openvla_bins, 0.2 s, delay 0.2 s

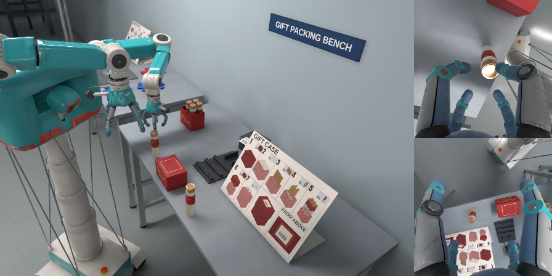R -266 -50 956, -4 83 56, 48 -47 74, 126, tips 0 -73 123, 72 0 123, 0 72 123, -72 0 123. L -242 -65 1396, -3 83 55, 9 56 -83, 52, tips 0 33 123, 33 0 124, 0 -32 123, -32 0 123. Base. Camera 916, 4 -83 -56

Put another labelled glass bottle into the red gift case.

128 128 128 128 128 128 255 128 128 128 128 128 128 128 128 128 128 128 128 128 127 128 128 128 128 105 128 128 128 128 128 128 128 128 128 128 128 128 128 128 128
